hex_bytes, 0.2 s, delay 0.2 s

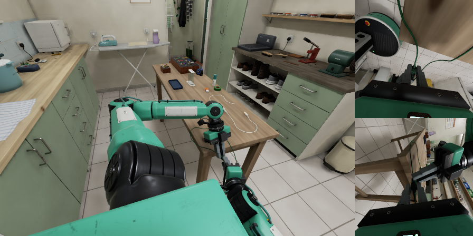R 202 536 401, 3 26 97, -1 -97 26, 17. L 192 536 441, 21 89 -40, 89 -1 46, 13. Camera 567, 0 60 80, 100 0 0

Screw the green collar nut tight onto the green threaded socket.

7EA82C80EA4F7F8C35E3B800800800800800800FFF
